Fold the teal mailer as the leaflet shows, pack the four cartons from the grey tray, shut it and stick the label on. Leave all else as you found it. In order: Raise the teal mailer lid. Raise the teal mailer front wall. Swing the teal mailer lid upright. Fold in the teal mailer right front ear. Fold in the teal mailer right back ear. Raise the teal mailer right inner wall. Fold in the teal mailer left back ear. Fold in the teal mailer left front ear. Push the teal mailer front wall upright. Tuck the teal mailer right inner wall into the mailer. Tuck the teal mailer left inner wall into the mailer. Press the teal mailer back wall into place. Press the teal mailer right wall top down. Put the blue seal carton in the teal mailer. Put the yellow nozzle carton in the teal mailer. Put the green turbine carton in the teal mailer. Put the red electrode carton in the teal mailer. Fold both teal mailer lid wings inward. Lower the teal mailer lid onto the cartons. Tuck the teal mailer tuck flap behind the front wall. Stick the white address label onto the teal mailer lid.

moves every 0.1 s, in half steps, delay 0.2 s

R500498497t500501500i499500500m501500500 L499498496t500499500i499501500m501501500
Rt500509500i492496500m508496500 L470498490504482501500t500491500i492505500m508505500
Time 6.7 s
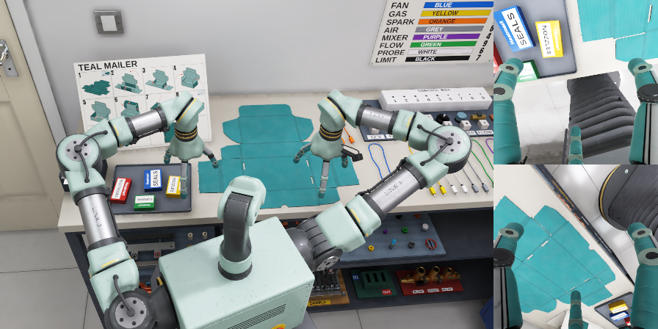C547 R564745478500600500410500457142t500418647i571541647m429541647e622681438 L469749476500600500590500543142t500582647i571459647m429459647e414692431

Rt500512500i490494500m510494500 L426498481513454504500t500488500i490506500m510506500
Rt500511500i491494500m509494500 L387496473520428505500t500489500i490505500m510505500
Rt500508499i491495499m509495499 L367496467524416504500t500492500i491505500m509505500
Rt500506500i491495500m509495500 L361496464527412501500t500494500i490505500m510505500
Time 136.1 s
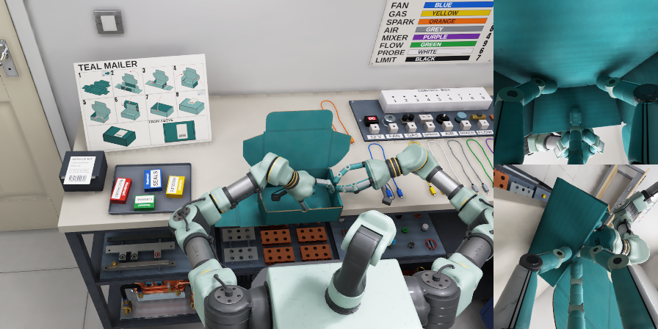C547 R584766484410542489458409495013t500485648i512507647m488507648e672744430 L569780483569571517452527584070t500544644i534476645m462478645e472758436

R498460487505498480500m497502502 L463380486476488493500t500486501i479509502m519511502
R493468490513494479500t500499501 L456392485473482493500t500478495i454521495m544526495
R484474490521490476500 L448410482472476495500t500498500i492499502m507504502
R473482493529482473500t500499500 L442438476472470495500t500503502i500497502m499500502
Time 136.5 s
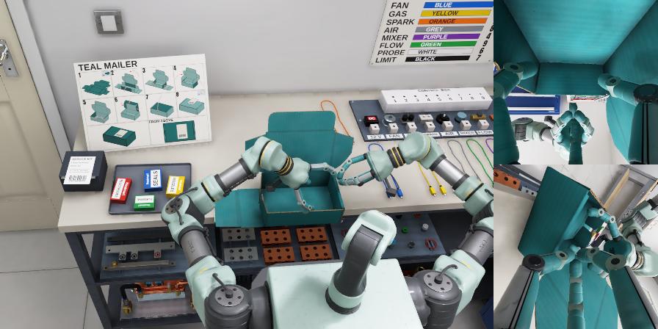C547 R584759483416553490448415493006t500489646i510506646m491505646e673737432 L563763481570570512449537577094t500540646i556473644m446469644e468749437

R466490495535476473500 L436460474473466496500i503497503m496498503
R462494496538472473500 L435478472473462496500t500490498i479511496m520511496
R462498496539470471500 L435482472473460496500t500475491i463521485m537521485
R462498496539468471500 L435484472473460496500t500502500i499500500m500500501
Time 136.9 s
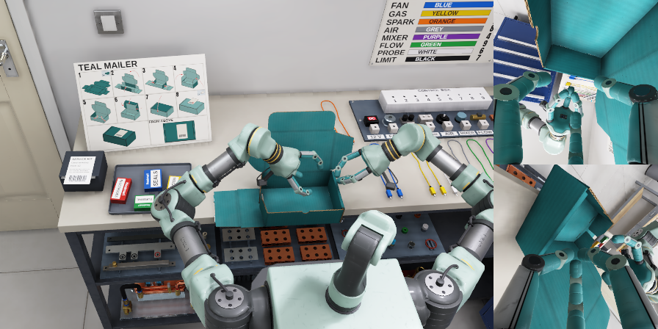C547 R581756482425566491438425476007t500488646i510506646m490506647e670731435 L554751477570570512439550561068t500537646i539478647m462478647e461743436

R463496498537468471500 L436484471473460496500t500512503i512493504m488493504e456508471
R463496498535466470500 L435484472473462496500
R462496496534464471500 L436484474474462495500
R462498496532464470500 L436484474474460495500
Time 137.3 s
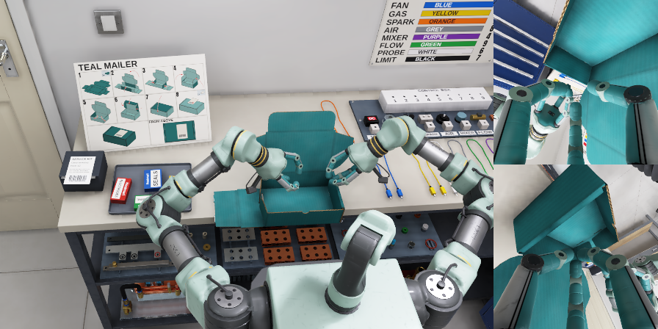C547 R575757482438578495434444450007t500488646i510506646m490506647e664725441 L543749473568571518429559537041t500531645i524486644m476486645e453744431

R462502496531462469500 L435486472476460493500
R463510498527462467500 L433488471477462495500
R465524496525462466500 L428490471482466493500
R466548497521466462500 L421498472487474496500
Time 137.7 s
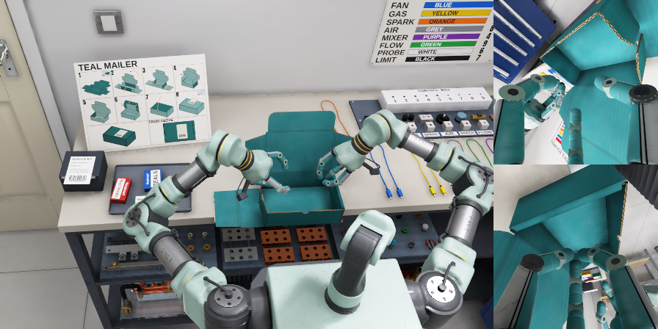C547 R569757482453588499439467428007t500488646i510506646m490506647e655717446 L532746469566572523425565511059t500538647i532481647m468481646e445744425

R469574495518468459500 L413506471496480499500
R469596495515470456500 L408514471501486501500
R474600495512474459500 L412516473506490503500
R483572494508482472500 L439512479
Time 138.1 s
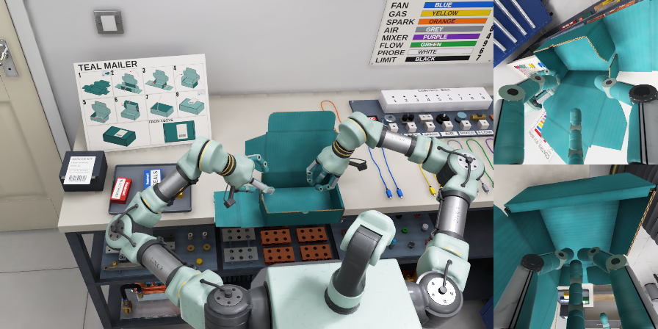C547 R564764482473596503451488414007t500488646i510506646m490506647e644712451 L519746465564572528427568492059t500538647i532481647m468481647e436745416

R493538496
hold
hold
hold
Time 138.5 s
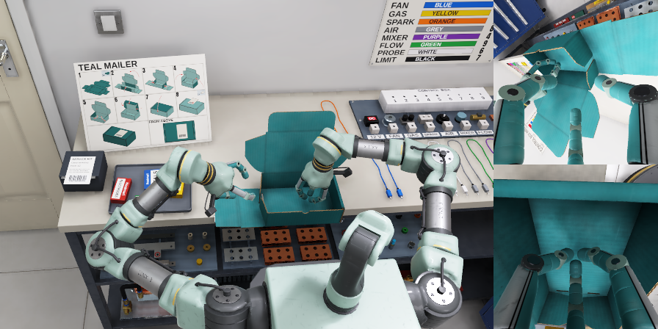C547 R560778481490599505461501408007t500488646i510506646m490506647e633713455 L507748462562572532427567491059t500538647i532481647m468481647e428747406

hold
hold
R501496499
R503496497
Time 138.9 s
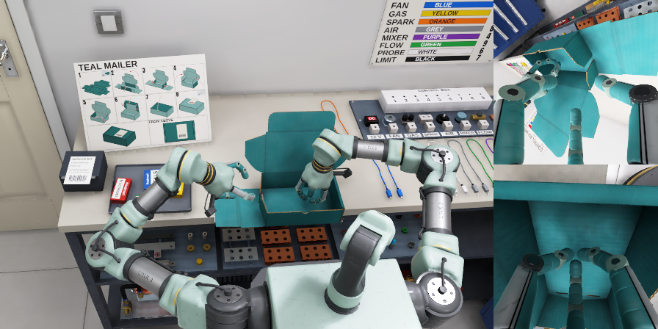C547 R561778482491599506461502408007t500488646i510506646m490506647e632713455 L508749462562572532426567491059t500538647i532481647m468481647e428746406

hold
hold
hold
R504502496 L480506492503498491500
R506508494 L460516483506496483500
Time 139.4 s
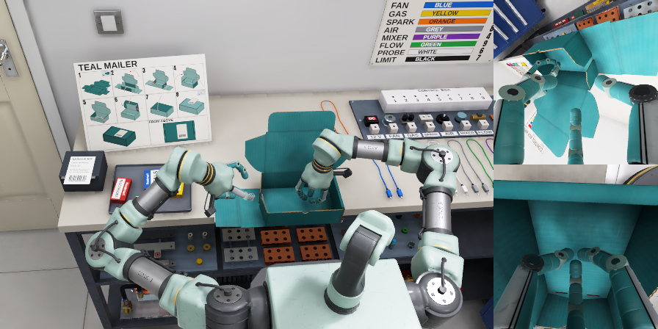C547 R561778481491599506461502408007t500488646i510506646m490506647e633713455 L507749462562572532426567491059t500538647i532481647m468481647e428746406

R507514493500502500500 L443524478508496477500
R504514493 L440524475508496474500
R504516493500502500500 L440524475508496474500
R506516494500502500500 L440526475508496474500
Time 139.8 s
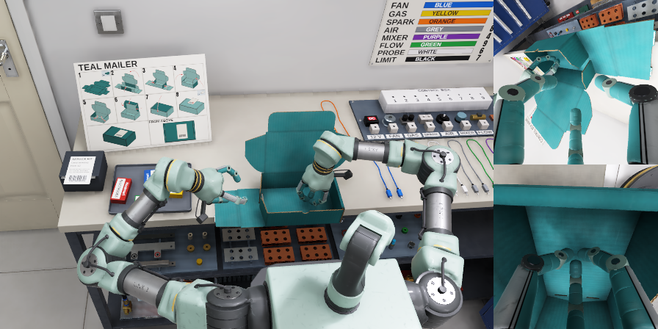C547 R561780481491599506460502408007t500488646i510506646m490506647e633714455 L501751460567565535433574492059t500538647i532481647m468481647e424751397

R507516493500504500500 L440526475508496474500
R507514493 L442528476508496474500
R506514494 L449544481507496473500e501544417
R504514496 L457566486507498473500
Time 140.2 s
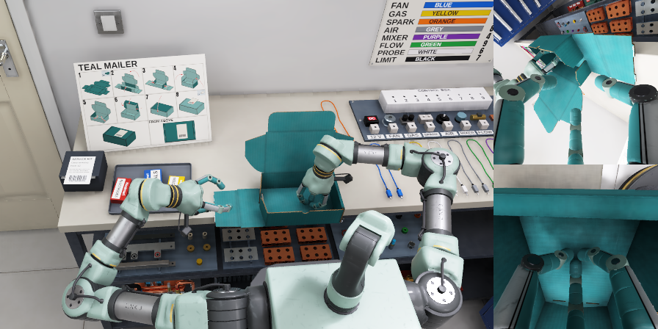C547 R562783480491599506459502409007t500488646i510506646m490506647e634716455 L491756456575552540445583494059t500538647i532481647m468481647e419757379

R504516496 L473592493505500472500
R504518496t500500501i502501502 L487608502503500472500
L517604514501500479500
L547586524
